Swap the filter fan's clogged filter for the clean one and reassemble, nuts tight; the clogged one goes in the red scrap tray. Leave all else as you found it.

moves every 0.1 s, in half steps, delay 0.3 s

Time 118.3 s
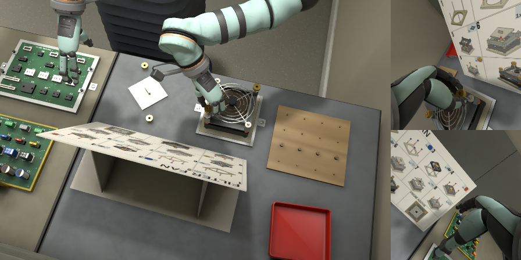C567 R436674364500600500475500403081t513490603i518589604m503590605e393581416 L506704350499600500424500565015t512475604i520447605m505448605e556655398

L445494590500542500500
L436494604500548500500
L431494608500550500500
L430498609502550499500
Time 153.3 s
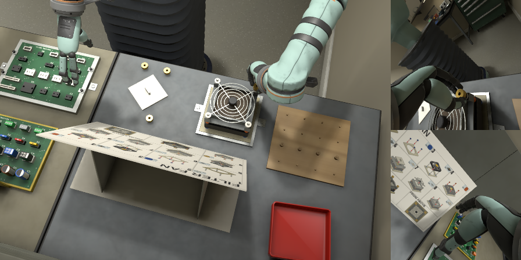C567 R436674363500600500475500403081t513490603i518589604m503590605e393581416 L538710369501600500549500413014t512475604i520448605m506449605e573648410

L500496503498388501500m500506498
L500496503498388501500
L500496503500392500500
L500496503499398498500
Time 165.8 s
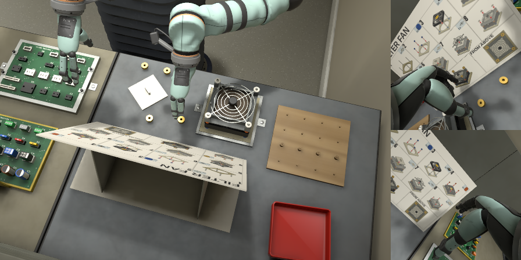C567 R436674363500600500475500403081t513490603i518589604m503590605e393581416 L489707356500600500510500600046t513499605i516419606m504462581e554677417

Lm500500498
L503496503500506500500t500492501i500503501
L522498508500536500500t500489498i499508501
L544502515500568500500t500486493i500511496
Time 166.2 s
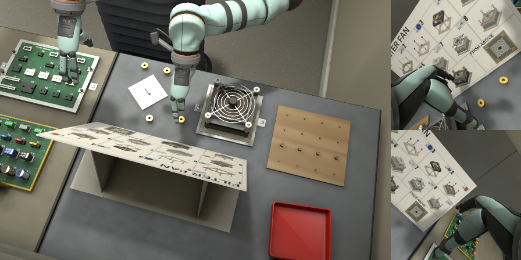C567 R436674363500600500475500403081t513490603i518589604m503590605e393581416 L489707356500600500510500600061t513510603i513411604m505464563e554677417

L561502519500588500500t500487487i500512491
L569502523500598500500t500490489i500512487
L571502522501602502500t501489493i500510490
L569500517501600502500t502489497i501510495e537430500
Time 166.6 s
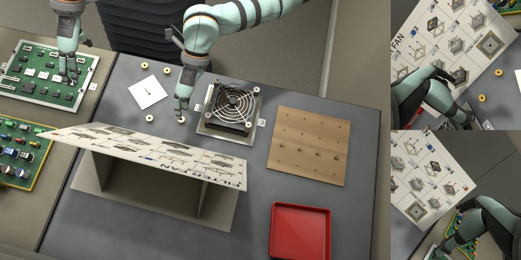C567 R436674363500600500475500403081t513490603i518589604m503590605e393581416 L493707357500600500536500593046t513499602i513420605m505463563e565669419

L568498516500600500500t501492499i501509499e514468498
L565498518501602502500t501495500i501505500e498492491
L566498520501602502500t500497500i500505500
L568500521501602502500i500503500
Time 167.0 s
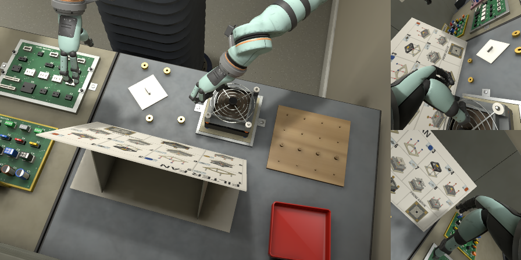C567 R437674364500600500475500403081t513490603i518589604m503590605e393581416 L509709361501600501590499544025t513486591i513434592m505463563e580650421

L568502521501604502500
L566502520500600500500t500502499
L559500518502590499500t500500499i501503499m500500498
L547498515500574497500i500501500m500500499
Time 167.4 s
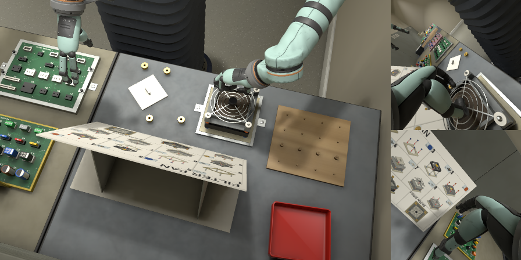C567 R436674363500600500475500403081t513490603i518589604m503590605e393581416 L524710365500600500595500469016t514480591i514441592m505463563e578649418

L527498511500544497500i500502499
Lt500499500i499499500m500500501
Li500499500
hold
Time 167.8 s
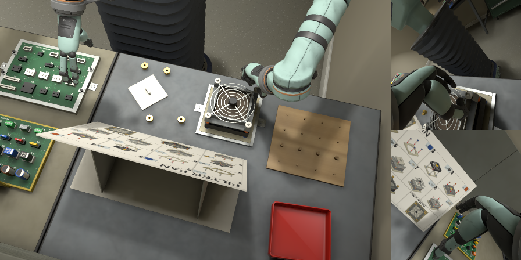C567 R436674363500600500475500403081t513490603i518589604m503590605e393581416 L537710369499600500556500417014t514480590i514443591m505463561e575647412

L498498501
L498508501
L498518504
L498518504
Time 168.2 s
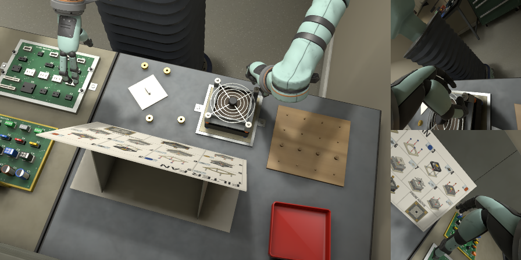C567 R436674364500600500475500403081t513490603i518589604m503590605e393581416 L538711369500600500550500414014t514479590i514442591m505463562e574647411

L500514503
L500508503
hold
hold
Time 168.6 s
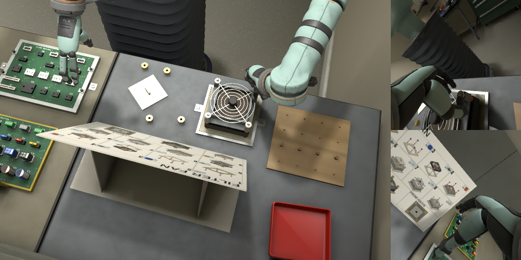C567 R436674363500600500475500403081t513490603i518589604m503590605e393581416 L538715369500600500550500414014t514479590i514442591m505463562e573650411

Lt500498500i500503500
Lt501496500i501505500
Lt501496500
Lt501496500i501505500
Li500505500
Li500505500
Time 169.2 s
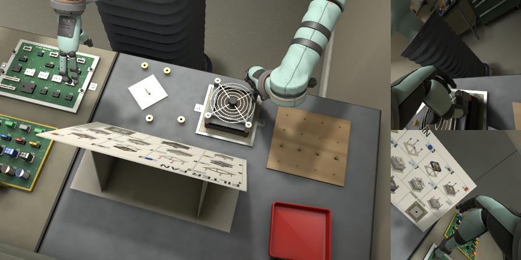C567 R436674363500600500475500403081t513490603i518589604m503590605e393581416 L538716369500600500550500414011t514478590i514445592m505463562e573650411

Lt499501500i500505500
Li500501499
Lt500499499i500501499m500500498
Lt501496499i501502499m500500497
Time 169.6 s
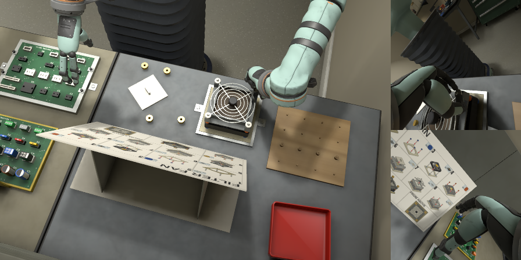C567 R436674363500600500475500403081t513490603i518589604m503590605e393581416 L538716369500600500550500414005t515474590i515450592m505463562e573650411

hold
Li500502499m500500497
Lt500497499
L497496503
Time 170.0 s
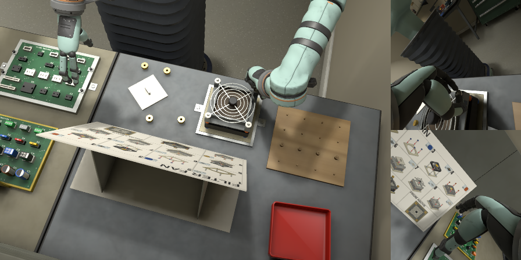C567 R436674363500600500475500403081t513490603i518589604m503590605e393581416 L538716369500600500550500414006t514475590i515451591m505463561e573650411

L497492503m500500499
L500486503
L500482503
L498482501
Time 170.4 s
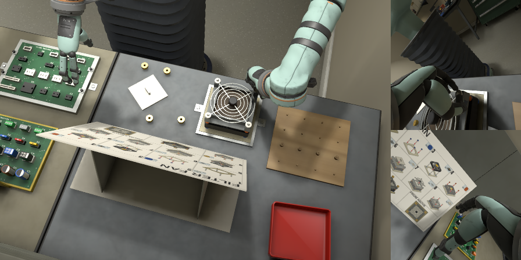C567 R436674364500600500475500403081t513490603i518589604m503590605e393581416 L538715369500600500550500414005t515475591i515451592m505463558e573650411

L497476503
L498472504
L500480503
hold
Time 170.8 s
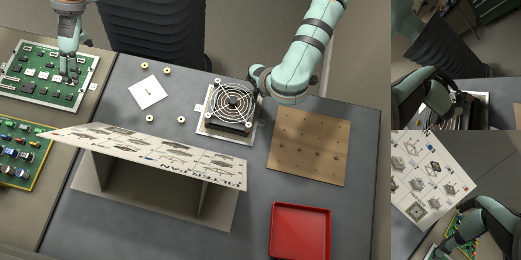C567 R436674363500600500475500403081t513490603i518589604m503590605e393581416 L538713369500600500550500414005t515475591i515451592m505463557e574648411

hold
hold
L463496500500488500500
L426496496500474500500
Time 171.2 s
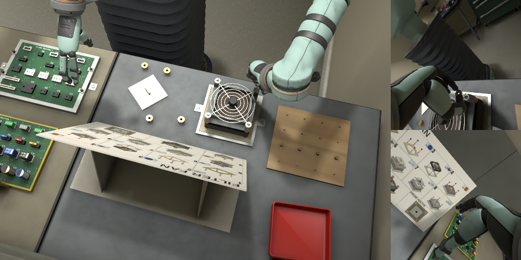C567 R436674364500600500475500403081t513490603i518589604m503590605e393581416 L538709369500600500550500414005t515475591i515451592m505463557e575646411

L403494493500462500500
L389494492498456501500
L383494491498454501500
L380494491498452501500
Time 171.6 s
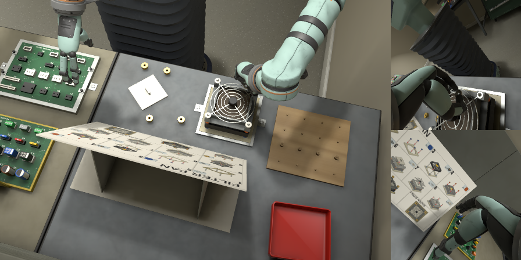C567 R436674363500600500475500403081t513490603i518589604m503590605e393581416 L528709368501600501561500421005t515475591i515451592m505463557e573648410

L380494491498452501500
L380498491498452501500
L384514493498448501500
L398534494498444501500
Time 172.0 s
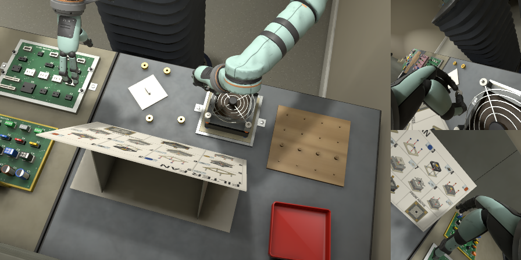C567 R436674363500600500475500403081t513490603i518589604m503590605e393581416 L499709365501600500587499451005t515475591i515451592m505463557e565655405

L435568497500444503500
L472594500498448501500
L491590502498460501500
L498568504498474501500
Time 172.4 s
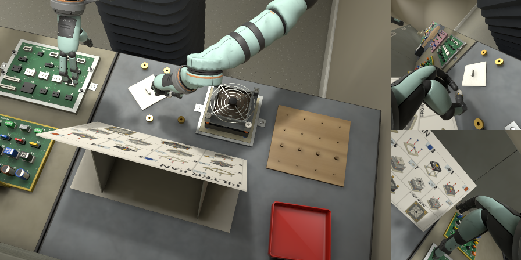C567 R436674363500600500475500403081t513490603i518589604m503590605e393581416 L479715363501600501599499484005t515475591i515451592m505463557e557661403

L501546504497486500500
L500528503497494500500i500502500
L498512501t500499500i500501500
L500502503t500501500i500499500
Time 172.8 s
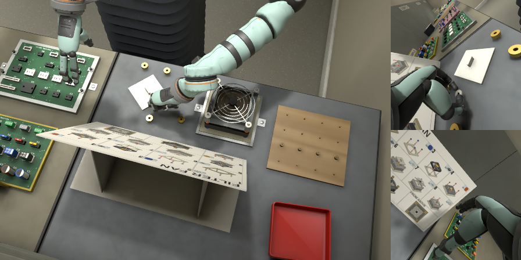C567 R436674364500600500475500403081t513490603i518589604m503590605e393581416 L477733363500600501599500511005t515475591i515451592m505463557e553673411

Lt500502500
Lt500503500i500497500
Lt499506500i499492500m500500502
Li499492500m500500503
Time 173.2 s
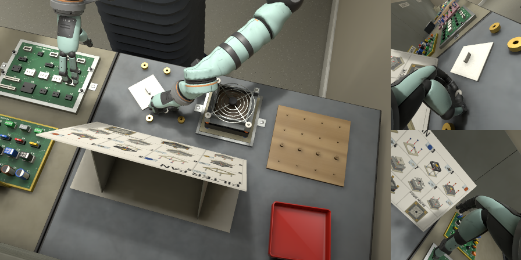C567 R436674363500600500475500403081t513490603i518589604m503590605e393581416 L477735363500600500599500511006t515475591i515451592m505463557e553673411

Lt500502500m500500504
hold
Lm500500502
hold
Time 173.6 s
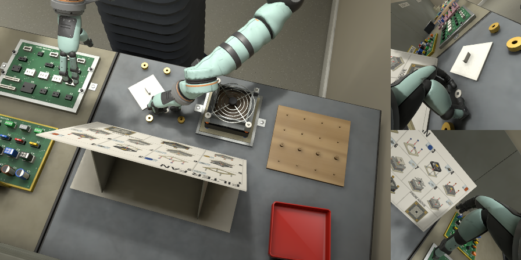C567 R436674364500600500475500403081t513490603i518589604m503590605e393581416 L478735363500600500599500511015t514481591i514443592m505463560e553673411

hold
L498472501500498500500
L498442501500496500500t500499500i500501500
L500418503500490500500e525474492
L504404505500482500500
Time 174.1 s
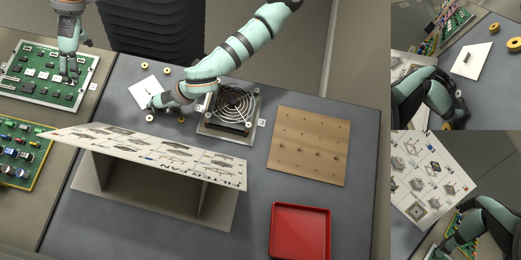C567 R436674363500600500475500403081t513490603i518589604m503590605e393581416 L477735363500600500599500512015t514480591i514442592m505463562e553673411

L526408512500476500500
L551422520500474500500
L577456529500474500500
L594486534500476500500
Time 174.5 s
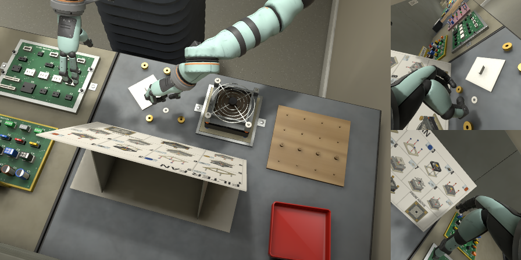C567 R436674363500600500475500403081t513490603i518589604m503590605e393581416 L479717364500600500598500522014t514479591i514442592m505463562e559668410

L601502536503478500500
L596504534503480500500e562460571
L578504528500484500500
L558502522499488498500
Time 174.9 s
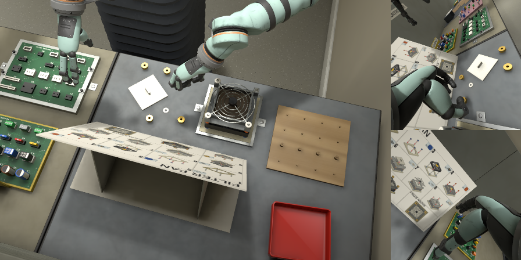C567 R436674364500600500475500403081t513490603i518589604m503590605e393581416 L497709370500600500592500540014t514479591i514443592m505463562e574658419

L530498511
L509498505502498499500
hold
hold
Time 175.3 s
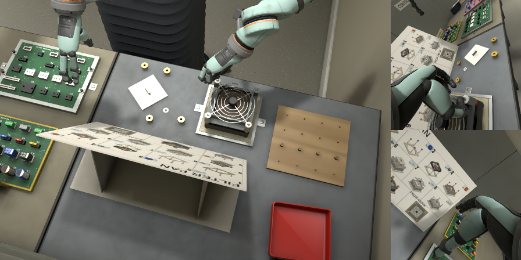C567 R436674364500600500475500403081t513490603i518589604m503590605e393582416 L513710375500600500587500550014t514479591i514443592m505463562e585649432

L498510501
L500520503
L498520504
L497516503
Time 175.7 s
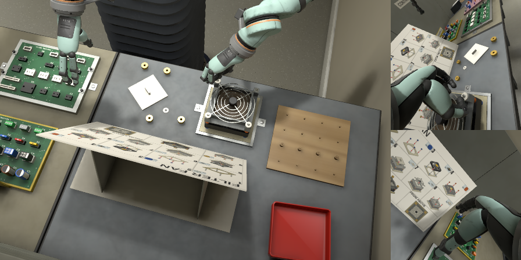C567 R436674363500600500475500403081t513490603i518589604m503590605e393582416 L513711375500600501586500550014t514479591i514443592m505463562e586648433

L498508501
hold
hold
Lt500498500i500503500
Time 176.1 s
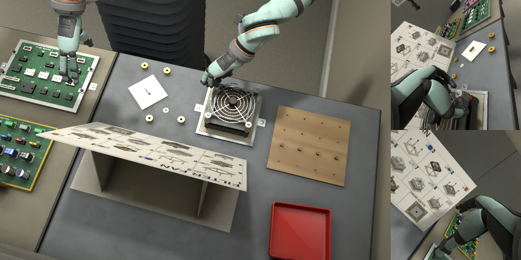C567 R436674364500600500475500403081t513490603i518589604m503590605e393582416 L513715375500600501586500550014t514479591i514443592m505463562e585652434

Lt500496500i500505500
Lt500496500i501505500
Lt500496500i501505500
Li501505500
Lt500498500i500505500
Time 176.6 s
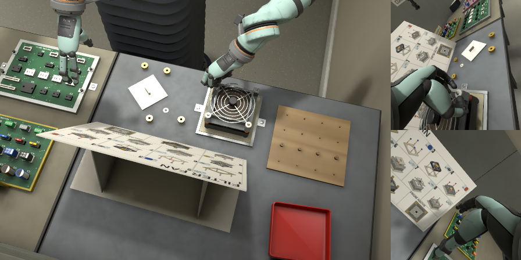C567 R436674364500600500475500403081t513490603i518589604m503590605e393582416 L513716375500600501586500550010t514477591i514446592m505463562e585652434

Lt500501500i500502500
Lt500500498i500502498m500500499
Lm500500498
Lt500497499i500503499m500500497
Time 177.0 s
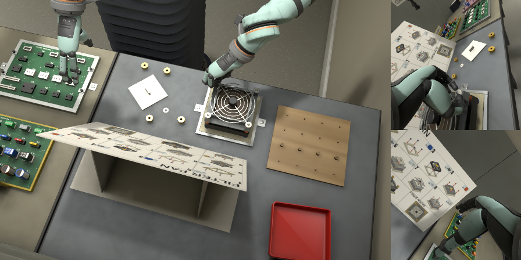C567 R436674364500600500475500403081t513490603i518589604m503590605e393582416 L513715375500600501586500550005t514474591i515450592m505463562e585652434

hold
Lm500500498
Lm500500498
hold
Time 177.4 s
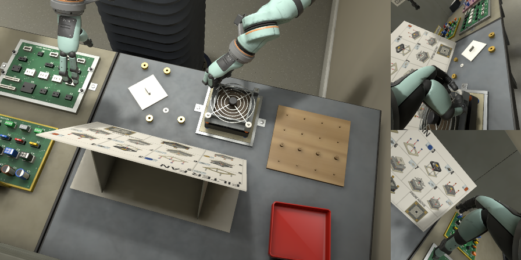C567 R436674363500600500475500403081t513490603i518589604m503590605e393582416 L513715375500600501586500550005t514475590i515451591m506463560e585652434

L498494504
L498488504
L498484501
L498482501
L498476504
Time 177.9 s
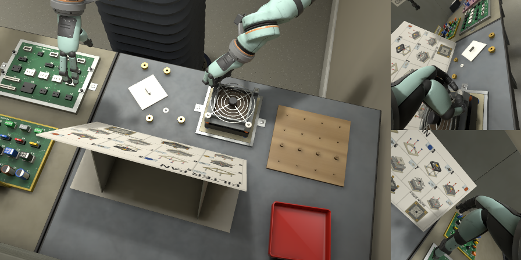C567 R436674363500600500475500403081t513490603i518589604m503590605e393582416 L513715375500600501586500550005t514475591i515451592m506463558e585652434

L498472504
L498480501
hold
hold
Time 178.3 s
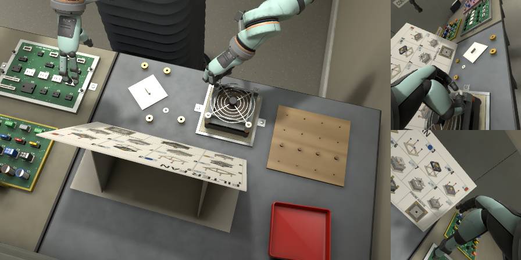C567 R436674363500600500475500403081t513490603i518589604m503590605e393582416 L513712375500600501586500550005t514474591i515451592m506463558e586649433

hold
L471496512499490498500
L440496525499478498500e477552501
L416494531500470500500e460582502
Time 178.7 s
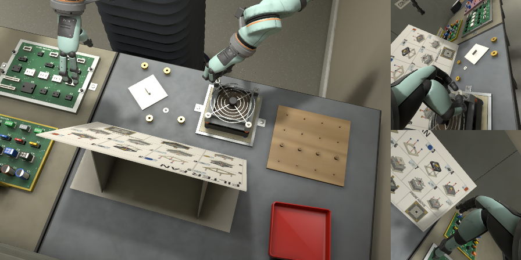C567 R436674363500600500475500403081t513490603i518589604m503590605e393582416 L513710375500600501586500550005t514474591i515451592m506463558e586647433

L406500534500464500500
L415526530498456501500
L431554524498450501500
L460578515500454500500
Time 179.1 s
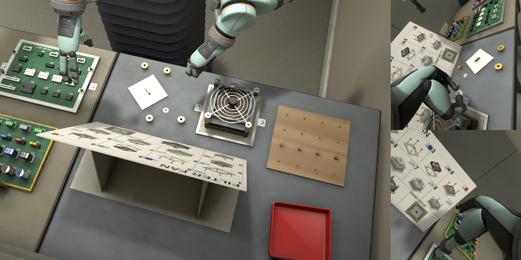C567 R436674364500600500475500403081t513490603i518589604m503590605e393581416 L499709380501600501576499565005t514474591i515451592m506463558e581658433

L485588507500462500500
L498576504499472498500
L501554504499482498500
L501536504500490500500
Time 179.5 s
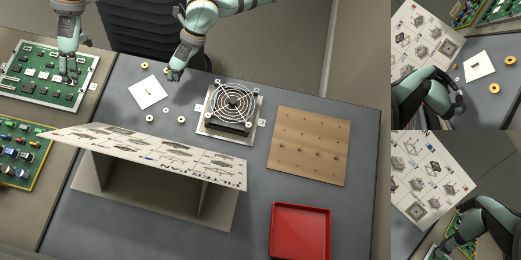C567 R436674364500600500475500403081t513490603i518589604m503590605e393581416 L487723384500600501550500587005t514474591i515451592m506463558e564681439

L501522502t501499499
L501510502t500499500i500501500
L500502503t500501500i500499500
Li500498500
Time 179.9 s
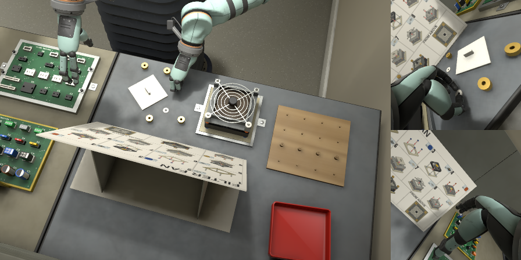C567 R436674364500600500475500403081t513490603i518589604m503590605e393581416 L487734384500600501539500592005t514474591i515451592m506463558e558687446

Lt500502500i500497500
Lt499503500i499497500
Lt499506500i499492500m500500501
Li498490500m500500503
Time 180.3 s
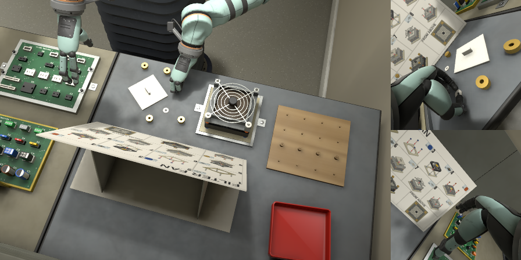C567 R436674364500600500475500403081t513490603i518589604m503590605e393581416 L487735384500600500539500592006t514475591i515450592m506463558e558687447

Lt500502500i499490499m500500504
Li499493499
Li500497500
Li500502500m500500501
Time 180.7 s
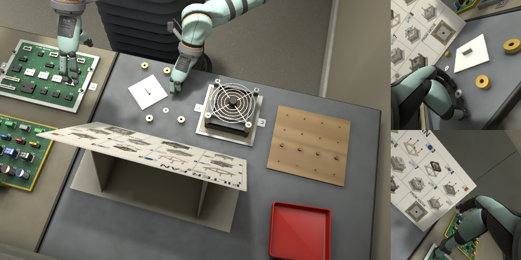C567 R436674364500600500475500403081t513490603i518589604m503590605e393581416 L487735384500600500539500592016t513481591i514442592m506464559e558687447

Li500504501
hold
Li500502500
L498494501
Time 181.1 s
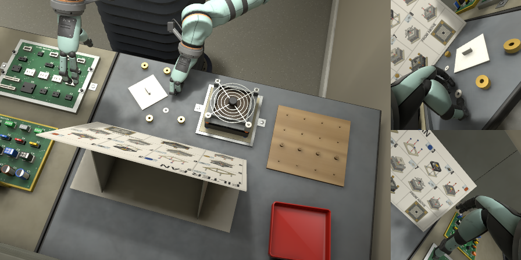C567 R436674363500600500475500403081t513490603i518589604m503590605e393581416 L487735384500600500539500592017t514481591i514439591m506464562e558687447

L498472501500496500500
L498442501500490500500t500499500i500501500
L497416503500476500500t500498499i500502499
L500402497499460498500t500499500i500501500
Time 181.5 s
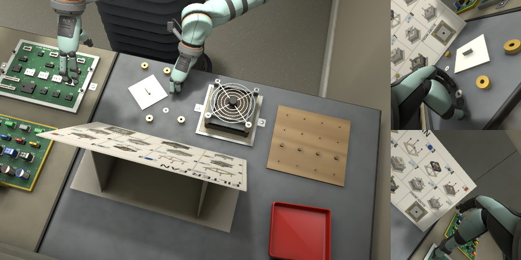C567 R436674364500600500475500403081t513490603i518589604m503590605e393581416 L487734384500600500539499592016t514480591i514441591m506464562e558687447

L515408474499446498500e423536502
L530426449499440498500e413532484
L543458427499442498500e425522469
L552488412500448500500e447508456
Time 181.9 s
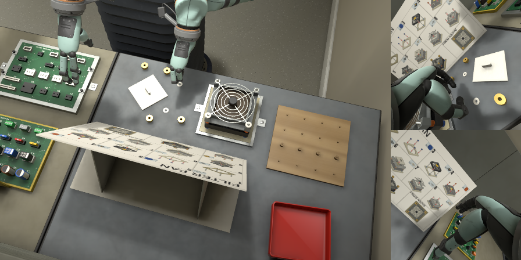C567 R436674364500600500475500403081t513490603i518589604m503590605e393581416 L488716382500600500517500599013t514479590i514443591m506464562e551691449

L555502407499450498500e461498447
L555504410499452498500e467494442
L545502426499460498500e473492447
L532498445499470498500
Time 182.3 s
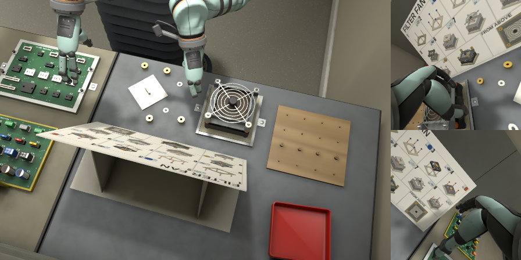C567 R436674363500600500475500403081t513490603i518589604m503590605e393582416 L498710365499600501475499597014t514479590i514442591m506464562e536695443

L517496470
L504498492497496500500
hold
L498496504
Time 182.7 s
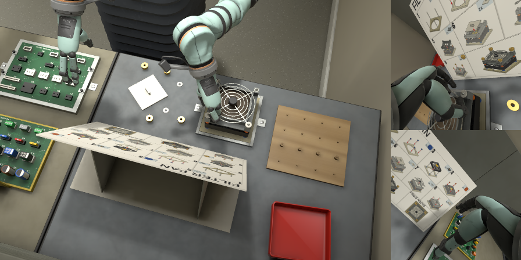C567 R436674363500600500475500403081t513490603i518589604m503590605e393581416 L507711351500600501451499587014t514479590i514442591m506464562e530694432

L498498504
L498508501
L498518501499500498500
L500518503
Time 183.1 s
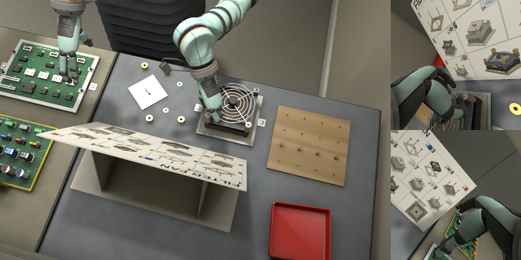C567 R436674364500600500475500403081t513490603i518589604m503590605e393581416 L507711350500600500450500587014t514479590i514442591m506464562e530694431

L498514504
L500506503
hold
hold
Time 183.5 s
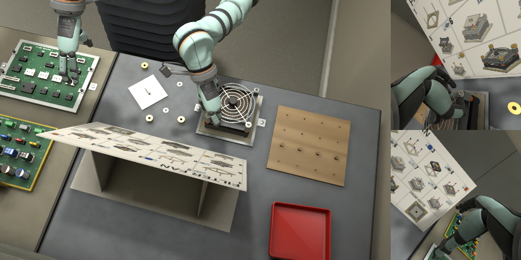C567 R436674363500600500475500403081t513490603i518589604m503590605e393581416 L507715350500600500450500587014t514479590i514442591m506464562e531694432

Lt500498500i500503500
Lt501496500i501505500
hold
Lt501497500i501505500
Lt500498500i500505500
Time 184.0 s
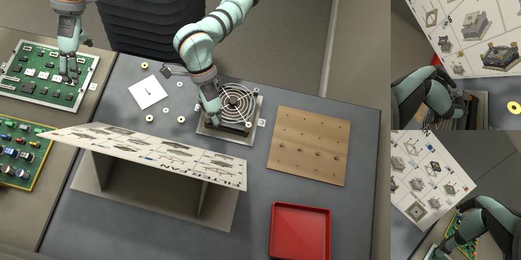C567 R436674363500600500475500403081t513490603i518589604m503590605e393581416 L507715350500600500450500587012t514478591i514444591m506464562e532694433

Lt500498500i500505500
Lt500498500i500505500
Lt500501500i500501500
Lt500499499i500502499m500500499
